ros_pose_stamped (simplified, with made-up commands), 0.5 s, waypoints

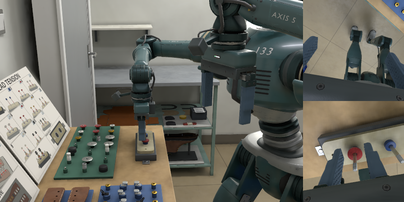R 337 -247 68, 0 0 -100, -40 -91 0, 34. L 359 211 301, 0 0 -100, 0 -100 0, 110. Base. Camera 772 729 518, -42 -86 -30, -90 44 -1
right_pose: {position: {x: 0.3371, y: -0.2472, z: 0.0683}, orientation: {x: -0.979, y: 0.206, z: -0.001, w: 0.002}}
right_gripper: {position: 0.0344}
left_pose: {position: {x: 0.3587, y: 0.2111, z: 0.3005}, orientation: {x: 1.000, y: 0.001, z: -0.001, w: 0.000}}
left_gripper: {position: 0.1100}
base: {forward: 0.0000, left: 0.0000, turn_left: 0.000}

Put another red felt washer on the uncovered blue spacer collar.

right_pose: {position: {x: 0.4241, y: -0.4187, z: 0.0651}, orientation: {x: -0.979, y: 0.206, z: 0.000, w: 0.002}}
right_gripper: {position: 0.0378}
left_pose: {position: {x: 0.3588, y: 0.2111, z: 0.3005}, orientation: {x: 1.000, y: 0.001, z: -0.001, w: 0.000}}
base: {forward: -0.0001, left: -0.0002, turn_left: 0.000}
